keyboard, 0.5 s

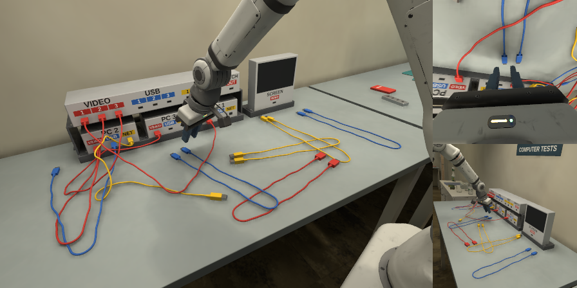R -95 343 604, -35 89 30, -65 0 -76, 24. Camera 412, -2 53 85, 100 5 0

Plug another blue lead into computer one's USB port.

> a11 f23 w9 e2
